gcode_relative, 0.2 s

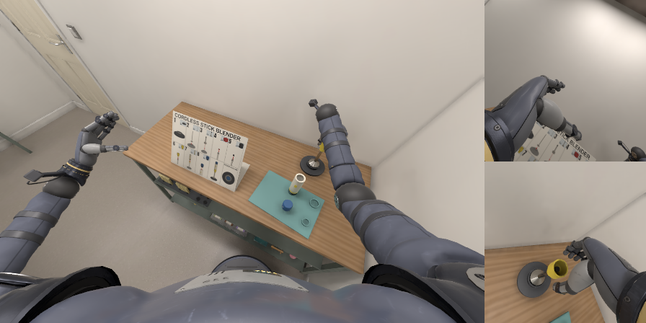R 652 -404 223, 0 -2 -100, 33 -94 2, 66, tips 14 6 125, 21 87 126, 4 87 125, -12 88 122, -28 89 109. L 502 385 436, 43 -90 6, -80 -41 -43, 96, tips 15 12 123, 21 -106 124, 4 -106 125, -13 -107 122, -28 -104 102. Camera 122 0 810, 57 0 -82, -1 -100 0

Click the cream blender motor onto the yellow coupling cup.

T1 G91 G1 X-7.3 Y4.4 Z13.4 A0.2 B-0.3 C0.0 S70.5
